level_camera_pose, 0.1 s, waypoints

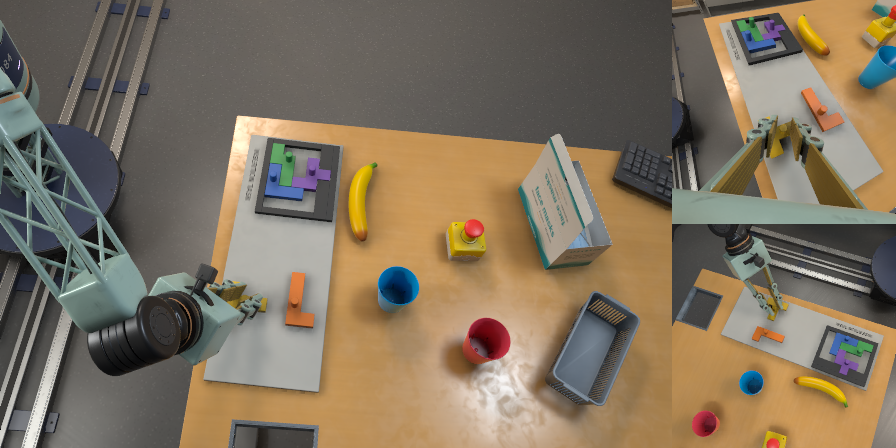R -92 1007 368, 32 82 47, 82 0 -57, 27. Camera 1057, 7 88 46, 100 -8 0
R477752342532582547582500443027

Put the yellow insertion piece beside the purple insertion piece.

R477751342532583546582500443000
